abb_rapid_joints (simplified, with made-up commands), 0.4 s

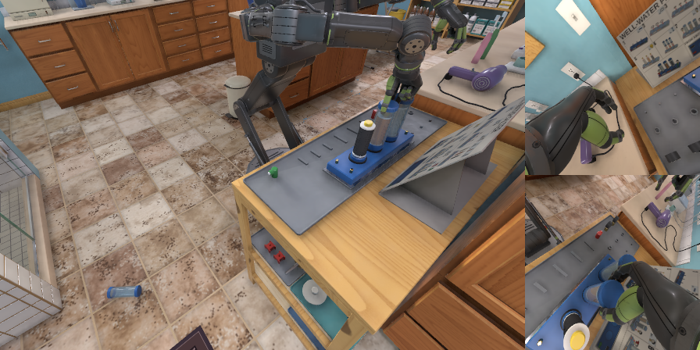R joints 103 22 -104 62 -54 77 117, 556 -101 985, 2 -22 -97, -14 97 -22, 51, tips 15 14 125, 24 80 125, 6 80 125, -10 43 56, -22 42 51. L joints 103 71 -87 113 74 -73 43, 496 321 1048, 4 0 -100, -100 0 -4, 41, tips 15 -19 124, 23 -74 126, 6 -75 126, -10 -40 66, -22 -39 60. Torso joints 386. Base. Camera 861 -816 1379, -57 42 -70, 62 78 -3
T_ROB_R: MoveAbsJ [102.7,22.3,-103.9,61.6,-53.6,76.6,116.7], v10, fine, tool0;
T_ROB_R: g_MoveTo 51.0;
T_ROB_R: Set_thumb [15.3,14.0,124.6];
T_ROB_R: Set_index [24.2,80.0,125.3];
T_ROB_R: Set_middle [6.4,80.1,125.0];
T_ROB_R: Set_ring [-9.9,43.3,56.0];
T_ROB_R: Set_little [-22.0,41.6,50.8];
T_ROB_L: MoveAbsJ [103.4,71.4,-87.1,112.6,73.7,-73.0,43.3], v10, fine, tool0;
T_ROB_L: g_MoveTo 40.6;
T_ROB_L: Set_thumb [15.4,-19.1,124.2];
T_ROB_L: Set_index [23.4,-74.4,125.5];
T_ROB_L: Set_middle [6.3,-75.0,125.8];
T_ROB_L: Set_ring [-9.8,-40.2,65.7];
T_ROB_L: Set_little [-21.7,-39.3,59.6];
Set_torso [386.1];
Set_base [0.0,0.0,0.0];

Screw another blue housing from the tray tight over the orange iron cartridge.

T_ROB_R: MoveAbsJ [110.5,28.6,-114.1,78.6,-63.3,55.9,164.6], v200, fine, tool0;
T_ROB_R: g_MoveTo 36.0;
T_ROB_R: Set_thumb [18.7,35.3,121.4];
T_ROB_R: Set_index [23.0,68.9,123.7];
T_ROB_R: Set_middle [6.9,69.6,123.2];
T_ROB_R: Set_ring [-10.1,43.1,55.8];
T_ROB_R: Set_little [-21.4,41.7,51.5];
T_ROB_L: MoveAbsJ [103.3,71.3,-87.1,112.5,73.6,-73.0,43.3], v10, fine, tool0;
T_ROB_L: Set_thumb [15.3,-18.5,124.3];
T_ROB_L: Set_index [23.6,-75.2,125.6];
T_ROB_L: Set_middle [6.3,-75.3,125.8];
T_ROB_L: Set_ring [-9.8,-40.2,65.8];
T_ROB_L: Set_little [-21.3,-39.2,58.9];
Set_base [0.0,-0.1,0.0];
